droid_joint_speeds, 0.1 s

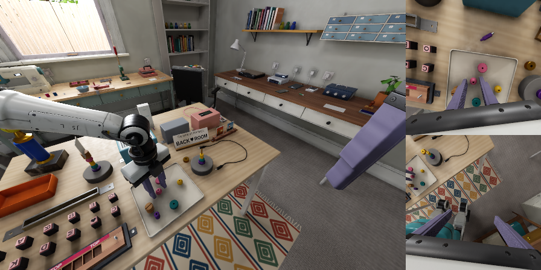R joints -8 132 47 119 -37 94 -128, 287 -237 310, 0 0 -100, 0 -100 0, 128. L joints 115 43 -126 118 -82 66 -51, 395 194 27, 0 0 -100, 88 -48 0, 36. Torso joints 211. Base. Head 6 38. Camera 156 9 474, 78 8 -62, 11 -99 0

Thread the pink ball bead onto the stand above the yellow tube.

[0.00, 0.00, 0.00, 0.00, 0.00, 0.00, 0.00, 0.00, -0.02, 0.00, -0.02, 0.01, -0.04, -0.03, 0.02, 0.72, 0.000, 0.000, 0.000, 0.00, 0.00, 0.00]
